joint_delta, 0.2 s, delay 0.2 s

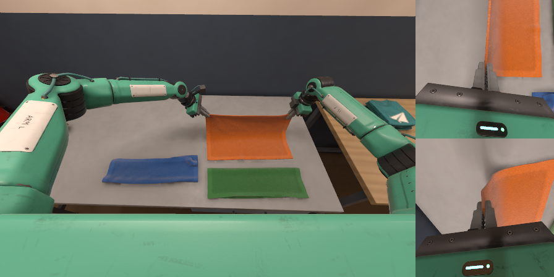R joints 54 48 -54 71 -109 79 105, 696 -425 941, 13 14 -98, -99 0 -13, 3. L joints 84 22 -111 73 124 -36 112, 696 4 955, 9 -61 -78, -98 8 -17, 3. Torso joints 757. Base. Head 0 54. Camera 130 -2 1537, 58 0 -82, 0 -100 0

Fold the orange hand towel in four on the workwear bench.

R458544508578491457527497 L523519447585435593569497 B500500500
